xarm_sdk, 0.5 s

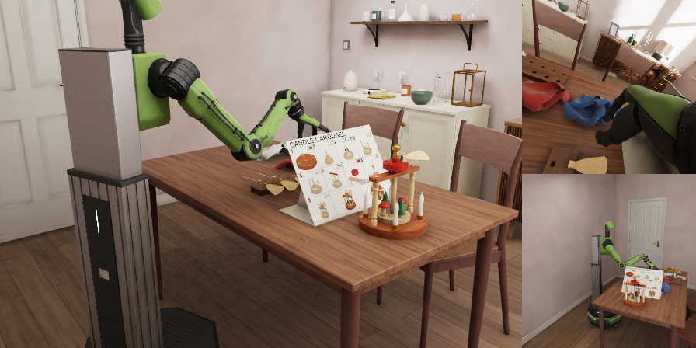R 640 -304 186, 9 9 -99, 81 -58 2, 66, tips 23 27 125, 20 63 124, 4 153 102, -18 144 98. Base. Camera -1091 -1284 672, 78 55 -30, 57 -82 -2
arm.set_servo_cartesian([640.0, -304.1, 186.1, 178.7, -7.2, 54.6])
arm.set_gripper_position(586)
arm.move_thumb(23.0, 27.1, 125.0)
arm.move_index(20.4, 63.2, 124.5)
arm.move_middle(4.4, 153.2, 101.8)
arm.move_ring(-17.8, 144.4, 97.8)
base.move(0.0, 0.0, 0.0)

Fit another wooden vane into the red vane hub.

arm.set_servo_cartesian([576.4, -252.9, 107.2, 181.3, -2.4, 66.9])
arm.set_gripper_position(587)
arm.move_thumb(22.8, 27.0, 125.0)
arm.move_index(21.2, 63.6, 125.2)
arm.move_middle(4.4, 153.7, 101.4)
arm.move_ring(-17.6, 144.9, 98.0)
